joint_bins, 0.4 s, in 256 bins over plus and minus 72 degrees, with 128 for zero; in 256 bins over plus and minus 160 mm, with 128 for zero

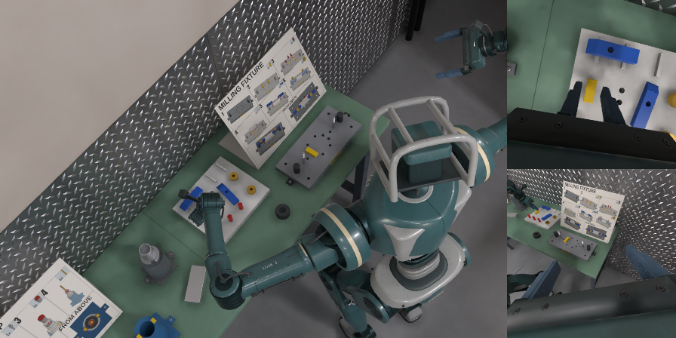R joints 4 70 58 121 -61 95 -20, 317 -352 401, 61 60 -52, 77 -60 21, 110. L joints 73 83 -86 105 -114 60 47, 465 468 64, 40 13 -91, 31 -95 0, 32. Torso joints 375. Base. Camera -376 571 1721, 46 -18 -87, -53 -84 -11

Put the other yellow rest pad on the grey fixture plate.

128 128 128 128 128 128 128 255 124 127 126 127 125 123 131 75 128 128 128 128
